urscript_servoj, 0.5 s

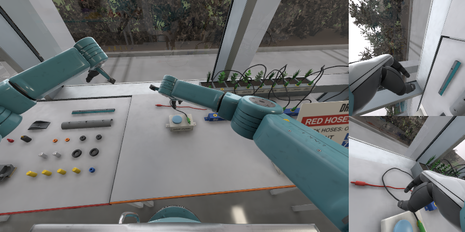R joints 78 -1 -84 58 33 -85 101, 623 -17 82, 6 8 -99, 80 -60 0, 17, tips 15 25 124, 16 69 125, 6 44 75. L joints 83 40 -70 84 23 -90 22, 641 377 236, 0 70 -72, -100 0 -1, 12, tips 15 -28 124, 15 -66 125, 6 -44 75. Torso joints 302. Base. Head 0 50. Camera 147 0 553, 64 0 -77, 0 -100 0
servoj([1.3678, -0.0237, -1.4578, 1.0080, 0.5700, -1.4868, 1.7644]) # right
rq_move(211) # right
set_thumb([0.015, 0.025, 0.124]) # right
set_index([0.016, 0.069, 0.125]) # right
set_middle([0.006, 0.044, 0.075]) # right
servoj([1.4499, 0.6945, -1.2287, 1.4659, 0.3995, -1.5744, 0.3754]) # left
rq_move(223) # left
set_thumb([0.015, -0.028, 0.124]) # left
set_index([0.015, -0.066, 0.125]) # left
set_middle([0.006, -0.044, 0.075]) # left
set_torso([0.302])
set_base([0.000, 0.000, 0.0000])
set_head([-0.0001, 0.8712])

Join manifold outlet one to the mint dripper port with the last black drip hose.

servoj([1.3664, -0.0300, -1.4759, 0.9909, 0.5760, -1.4735, 1.7693]) # right
rq_move(210) # right
set_thumb([0.015, 0.024, 0.124]) # right
set_index([0.015, 0.069, 0.125]) # right
servoj([1.4485, 0.6966, -1.2337, 1.4627, 0.3984, -1.5715, 0.3667]) # left
set_thumb([0.015, -0.027, 0.124]) # left
set_index([0.015, -0.065, 0.125]) # left
set_base([0.000, 0.000, -0.0003])
